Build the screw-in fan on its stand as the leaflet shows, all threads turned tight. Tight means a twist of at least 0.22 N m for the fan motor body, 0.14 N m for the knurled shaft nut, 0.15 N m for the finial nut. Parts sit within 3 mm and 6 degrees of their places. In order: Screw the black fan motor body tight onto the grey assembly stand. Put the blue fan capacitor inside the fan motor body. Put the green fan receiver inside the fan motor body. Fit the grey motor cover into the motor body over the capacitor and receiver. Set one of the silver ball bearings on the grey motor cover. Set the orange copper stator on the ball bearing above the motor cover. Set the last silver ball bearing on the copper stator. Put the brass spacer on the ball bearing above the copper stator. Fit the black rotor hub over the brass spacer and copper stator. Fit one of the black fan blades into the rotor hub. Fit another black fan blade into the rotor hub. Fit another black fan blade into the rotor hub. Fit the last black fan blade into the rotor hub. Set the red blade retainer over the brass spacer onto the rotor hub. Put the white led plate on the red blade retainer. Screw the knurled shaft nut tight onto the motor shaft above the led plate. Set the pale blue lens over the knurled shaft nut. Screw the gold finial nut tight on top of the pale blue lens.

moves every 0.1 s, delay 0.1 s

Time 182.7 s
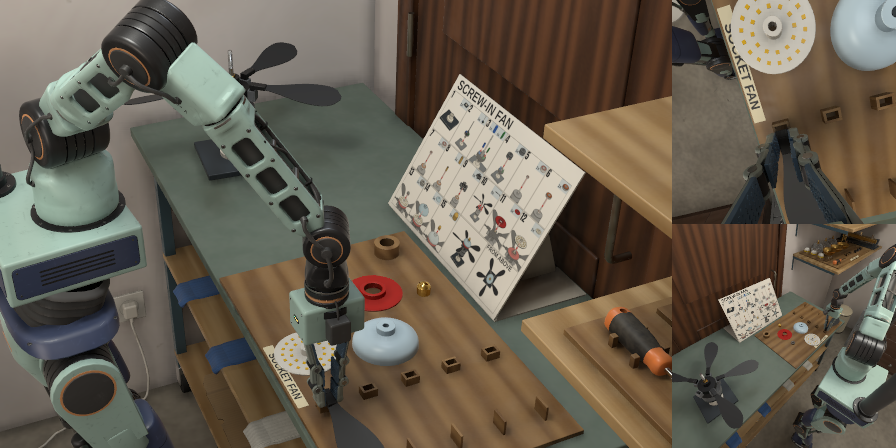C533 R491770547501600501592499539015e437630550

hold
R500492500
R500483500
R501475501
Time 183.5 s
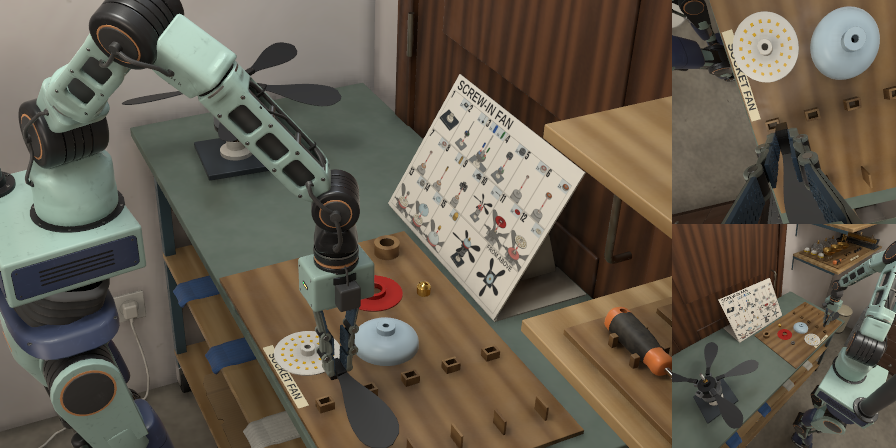C533 R497756552501600501592499539015e433624554

R510483556500514500500
R493481560500520499500
R482483559500523499500
R478483558501524500500
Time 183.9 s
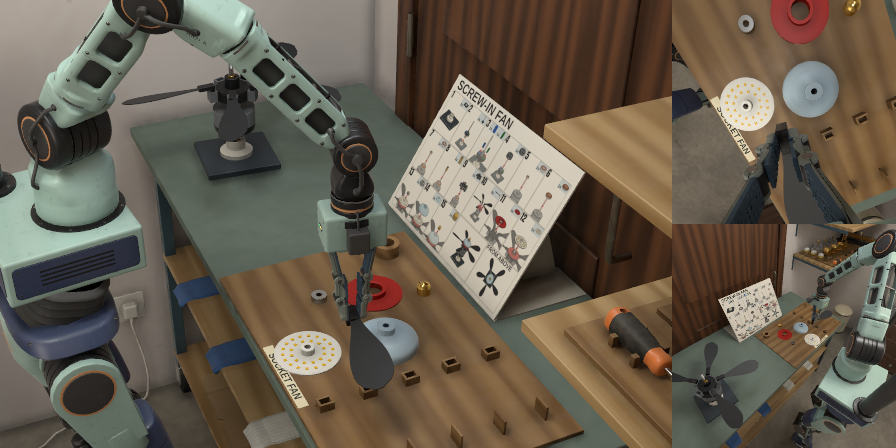C533 R500749577502600499599499516015e438618568

R477483559501524500500
R477483559501524500500
R478483558500523501500
R478483558501523501500
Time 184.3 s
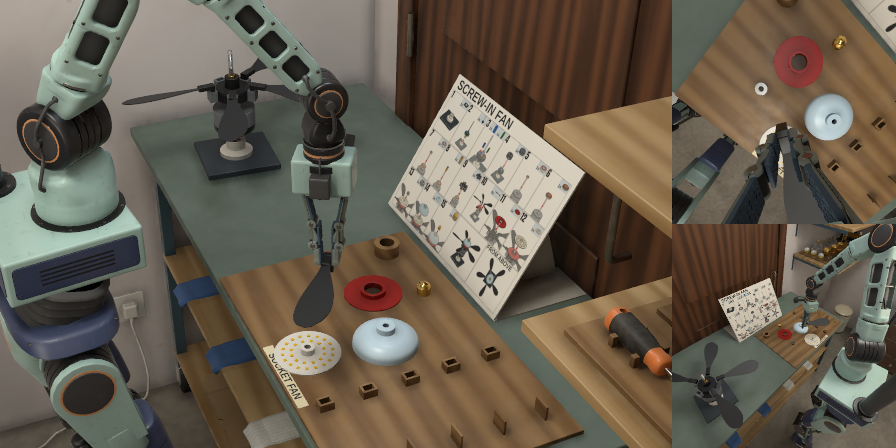C533 R490741603502600499598498479015e431608586

R478484558501524500500
R478484558501524500500
R478483559500524500500
R479483559500524500500
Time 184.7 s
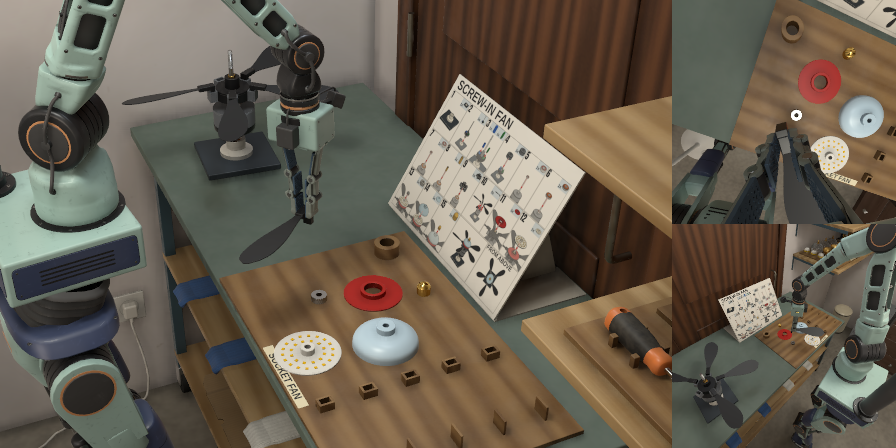C533 R480734629502600499584498446015e423602600

R479483559501524500500
R478483559501524500500
R478483559501524500500
R479483558501524500500
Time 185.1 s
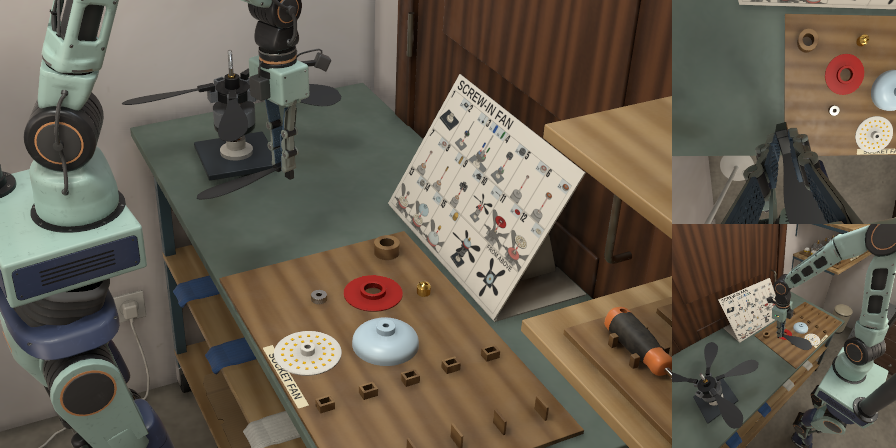C533 R470726655502600498559497419015e418600610

R479483558501524500500
R478484558501524500500e507505518
R478483559500524500500
R479483559500524500500
